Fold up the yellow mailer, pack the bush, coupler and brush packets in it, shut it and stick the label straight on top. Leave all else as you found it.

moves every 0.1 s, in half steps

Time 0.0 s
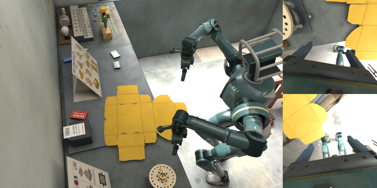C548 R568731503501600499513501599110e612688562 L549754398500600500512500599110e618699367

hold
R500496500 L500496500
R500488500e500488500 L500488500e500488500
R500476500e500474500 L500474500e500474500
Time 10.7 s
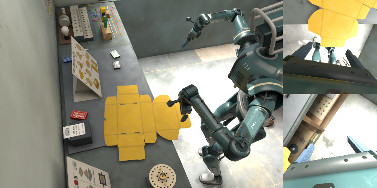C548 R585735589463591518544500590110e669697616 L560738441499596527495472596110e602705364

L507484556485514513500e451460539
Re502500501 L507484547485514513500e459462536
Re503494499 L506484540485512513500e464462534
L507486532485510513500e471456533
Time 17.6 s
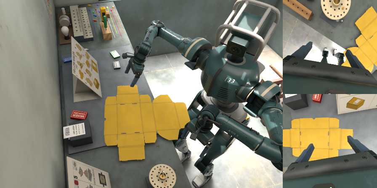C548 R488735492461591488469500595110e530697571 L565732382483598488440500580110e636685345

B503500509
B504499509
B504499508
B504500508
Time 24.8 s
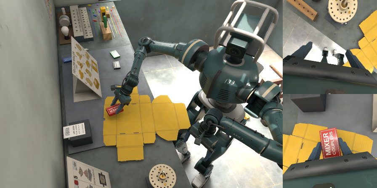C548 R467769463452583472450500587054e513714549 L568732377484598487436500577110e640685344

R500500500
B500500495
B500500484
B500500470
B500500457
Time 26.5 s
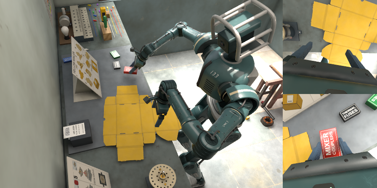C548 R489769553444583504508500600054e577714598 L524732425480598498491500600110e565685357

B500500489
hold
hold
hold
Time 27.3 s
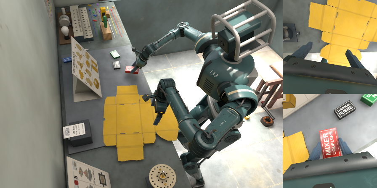C548 R491772555444583505510500600054e579715598 L523732427479598499493500600110e562685358

R499544497
R501536498
R500526500
R500514500
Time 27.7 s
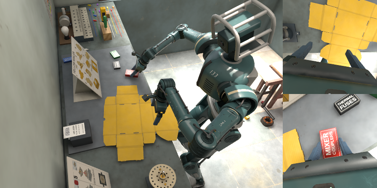C548 R490780555444583505510500600054e578718597 L523732427479598499493500600110e562685358

hold
hold
R500502500500500500517
hold
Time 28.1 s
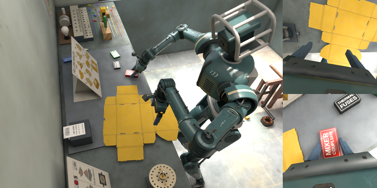C548 R491781555444583505510500600062e578718597 L523732427479598499493500600110e562685358

hold
hold
hold
hold
R504472502 L475514493499500502460
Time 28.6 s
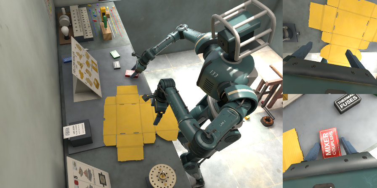C548 R491780555444583505510500600071e578718597 L522732427479598499493500600110e562685358

R507442499 L449528483500500504460
R506418478501498494500 L423542475499500506460
R504416453500494487460 L410548471498500510460
R499438422499492484460 L403552468499500511460
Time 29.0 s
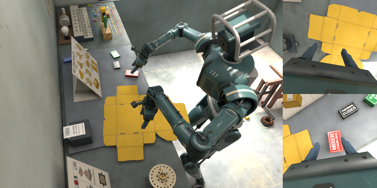C548 R492764548449586504507500600065e576715597 L506741422474597498493500600074e560689359

R495468398500492482460 L401554467499500511460e486524511
R490484385501492483460 L399554466499500511460e480518519
R488488384501494483460e408522424 L398552468499500513460
R490490385500494482460 L400552469499500513460
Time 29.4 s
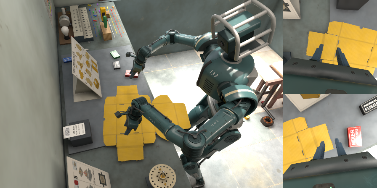C548 R489760525460592502502499600029e558721584 L484752415468595498492500600038e556694363

R490488385500492482466 L402552469499500511460
R491490383500492482500 L404558470498500510466
R490492385501492483500 L412564472498500510500
R492500386501492483500 L444564483
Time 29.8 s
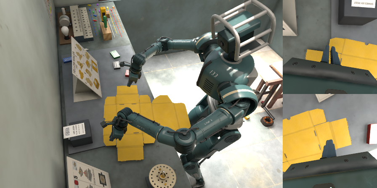C548 R487759500472596500496499600000e542723564 L465765409462593497492500600002e550702371

R494514391499494484500 L477554493500500504500
R498544404500494487500 L496532500
R502570421499494488500e487518430
R501572445
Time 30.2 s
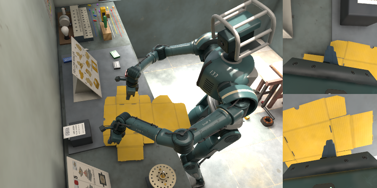C548 R486769481483598499492500600000e536725545 L464771409461592497492500600000e549706373

R503556466
R501530483500500500500 L500500500
R501510494
hold
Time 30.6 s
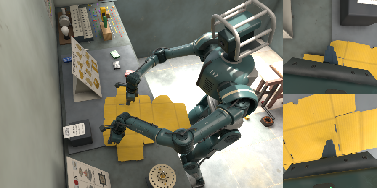C548 R487774478483599499492500600000e536728541 L464771409461592497492500600000e549706373

hold
hold
hold
R503524499 L493510486
R504546497 L490520475
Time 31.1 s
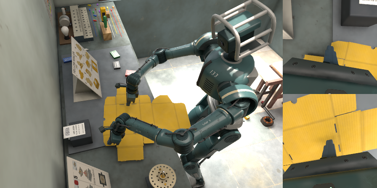C548 R487778478483599499492500600000e536728541 L463772407461592497492500600000e549707373

R503552499 L491528481
R501538498 L496530494
R500520500 L499530502
L499528502e497506507
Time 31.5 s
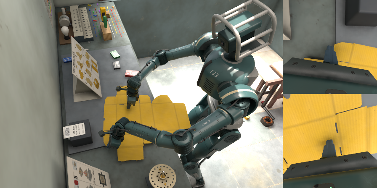C548 R487782478482598499492500600000e537731540 L462778406461592497492500600000e549710374

L499524502
L498516504
L499510506
R500516500 L498504510
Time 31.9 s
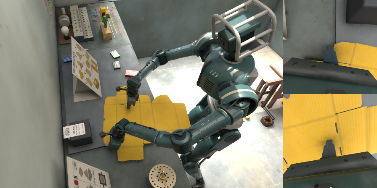C548 R487782478482598499492500600000e537731540 L463781406461592497492500600000e549711375

L497500512
L496500509
L497498507
L497494507
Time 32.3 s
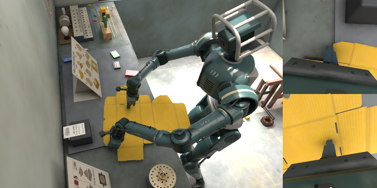C548 R487782478482598499492500600000e537731540 L462781407461592496492501600000e548711376

L497488507507500499500
L497484507515500501500
L498482510522500501500
L498482510528502502500
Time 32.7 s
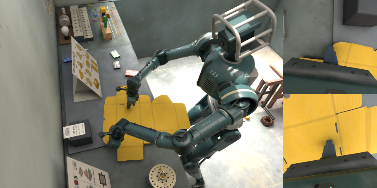C548 R487782478482598499492500600000e537731540 L462777408461592506491490599000e550710374

L499480513534502503500
L499480517536500504500
L497480525536500504500
L496480531534500503500
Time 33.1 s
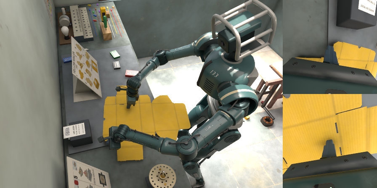C548 R487782478482598499492500600000e537731540 L462773410459587526492468595000e554713369

L497482540523500502500
L495486544513502501500
L493488548e487490514
L494490550
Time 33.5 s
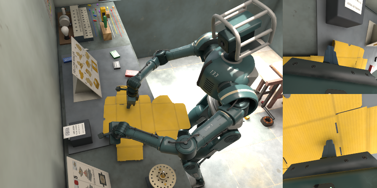C548 R487782478482598499492500600000e537731540 L461769419458583536493458590000e553713369

L494496555
L495506553
L494516550494500499500
L494524546487500499500
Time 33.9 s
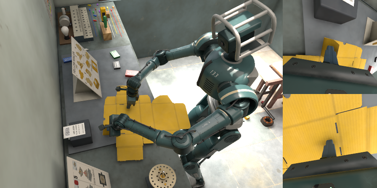C548 R487782478482598499492500600000e537731540 L461770429458584534493459591000e549713375

L494528541483500499500
L494530532479500497500
L496530522478500496500
L498528514478500499500
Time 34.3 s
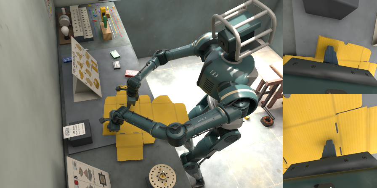C548 R487782478482598499492500600000e537731540 L460776437459589520492475597000e544713385

L499520506487500500500
L497508501
hold
hold
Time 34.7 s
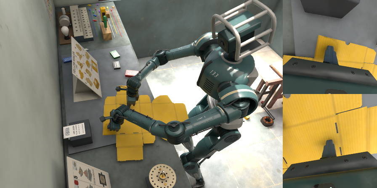C548 R487782478482598499492500600000e537731540 L460778437459590516492479597000e543713387

hold
hold
L496506498499500497500
hold
L497506501
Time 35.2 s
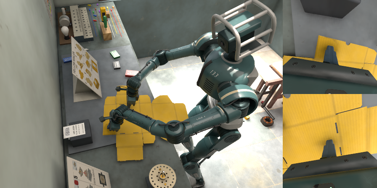C548 R487782478482598499492500600000e537731540 L460778437460590516492479598000e543713388

hold
hold
hold
L499462493
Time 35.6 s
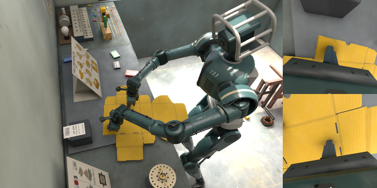C548 R487782478482598499492500600000e537731540 L460778437460590516492479598000e543713388

L502420481e504454469
L516404457497500496500e513438449
L535420435493502492500
L550458413490502489500
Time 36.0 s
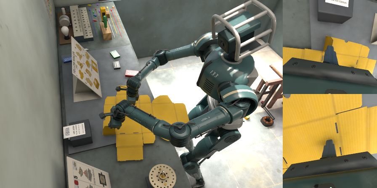C548 R487782478482598499492500600000e537731540 L464761429462591514492482598000e546703378

L560496400491502487500
L565520394489500486500
L566524392489500486500
L566524392489502486500e556496438
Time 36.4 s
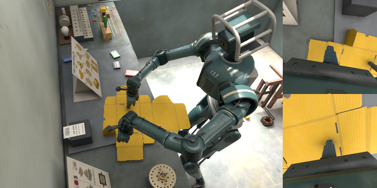C548 R487782478482598499492500600000e537731540 L479762404471596506492492599000e556701363

L566526392489502486500e561492440
L564534397488502488500e557496449
L558546408490502489500
L536560442
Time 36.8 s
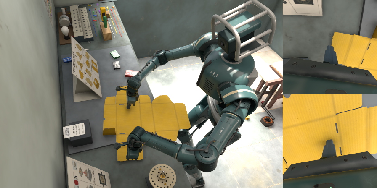C548 R487782478482598499492500600000e537732540 L491770384478598499493499600000e568701352

L515568478
L499558502499500497500
L497538512
L498522510
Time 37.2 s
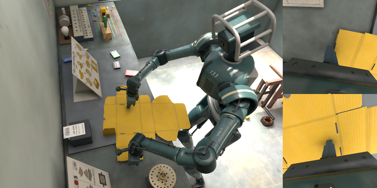C548 R487782478482598499492500600000e537731540 L492780384480598499493500600000e568706352

L497514505
L497510505
L498506510
L498502514
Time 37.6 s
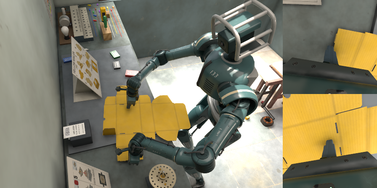C548 R487782478482598499492500600000e537731540 L492782386480598499493500600000e567707353

L497500512
L498496510
L498492510
L498486510506500501500
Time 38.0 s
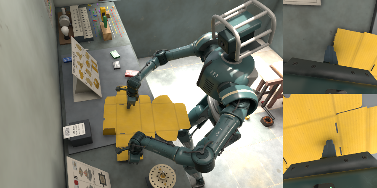C548 R487782478482598499492500600000e537731540 L492781386480598498492501600000e567706353

L498478510511500501500
L496470514519502502500
L496466518527502504500
L495466524534500503500
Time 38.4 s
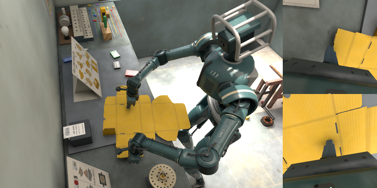C548 R487782478482598499492500600000e537731540 L492775387478597509492489599000e570705351

L495468531539500503500e519496487
L495470540536502504500
L492472549531502504500
L493480563523502502500
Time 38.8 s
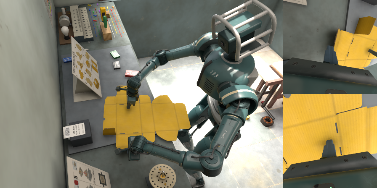C548 R487782478482598499492500600000e537731540 L491768395476591534493464593000e573705349

L493486563515500501500
L496490542
L497496516
hold
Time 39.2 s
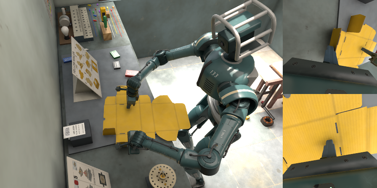C548 R487782478482598499492500600000e537731540 L491766402476590538493460591000e571706350

hold
L504486469
L515472441496500498500
L547474456484500497500
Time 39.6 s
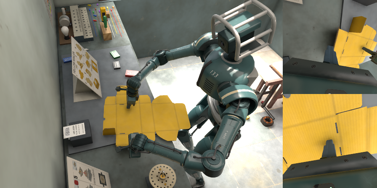C548 R487782478482598499492500600000e537731540 L493762394477591535493462592000e574704348

L583484497471502495500
L600500531466502493500e527474484
L593514550466500493500
L561540564466500493500
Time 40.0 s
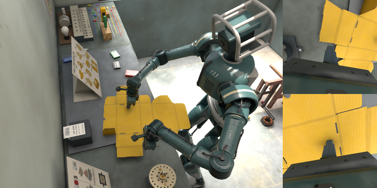C548 R487782478482598499492500600000e537731540 L513763401480597512492486599000e580700344

L526566567468502494500
L505576546478502494500
L498572519490500498500
L498554504496500498500
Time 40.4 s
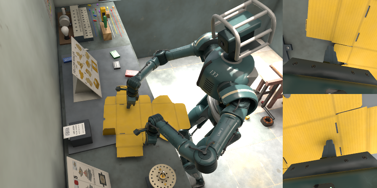C548 R487782478482598499492500600000e537731540 L514777409483598499492500600000e569705352

L499536502
L499522502
L499516502
L497508505
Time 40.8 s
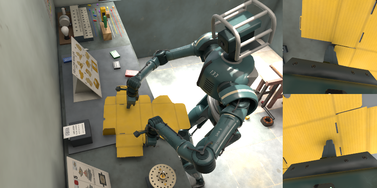C548 R487782478482598499492500600000e537731540 L514782410483599499493500600000e568707353

L498504510
L497502512
L498500510
L498498508
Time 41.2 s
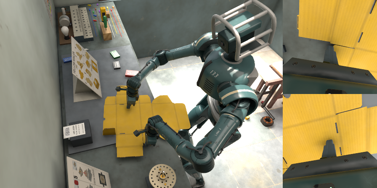C548 R487782478482598499492500600000e537731540 L514782411483599498492501600000e566708354

L497494507
L497488507508500502500e504490495
L496482509514500502500
L498480510523500502500
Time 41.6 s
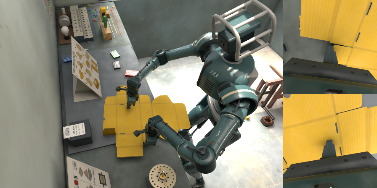C548 R487782478482598499492500600000e537731540 L514780411483598502492497600000e568706353

L497480512530502503500
L497480516534502503500
L495478520538500504500
L494478526538500504500
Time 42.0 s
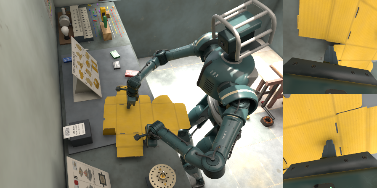C548 R487782478482598499492499600000e537731540 L514775413481594527492471595000e575706347

L494480532534500503500
L494480541523502502500
L494484546513502501500
L494484546
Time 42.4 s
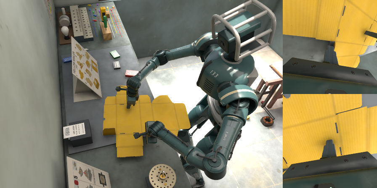C548 R487782478482598499492500600000e537731540 L513771420480590540493458591000e577707347

L495490548
L493496552e466500521
L494506555e461500526
L494516550496500500500
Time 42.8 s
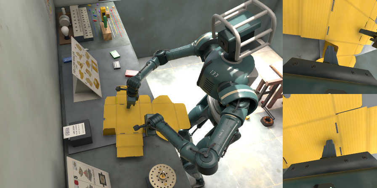C548 R487782478482598499492500600000e537731540 L513770432480589540493458591000e570707351

L494524546489500499500
L495528540483500499500
L495530533479500497500
L498530523477500498500
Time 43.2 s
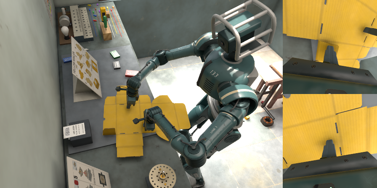C548 R487782478482598499492500600000e537731540 L512776440481594528493471595000e560709360

L498528514477500498500
L497518505486500498500
hold
L498502499
hold
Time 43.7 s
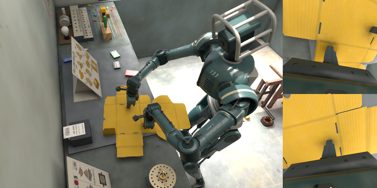C548 R487782478482598499492500600000e537731540 L512778441481596519493479598000e555710365

L496500500
L484486497496500500500
L468470494491500500500
L442472488486500498500
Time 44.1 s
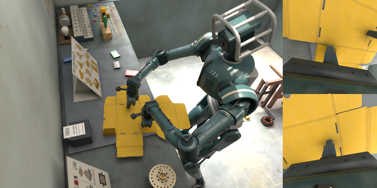C548 R487782478482598499492500600000e537731540 L507774440481597515493483598000e554708367

R500512500 L418486482483500499500e467480542
R500490500499500502500 L408502479481500498500e465488552
R496464503499500506500 L414512482483500499500e464494558
R476438518499500513500 L444524487485500499500
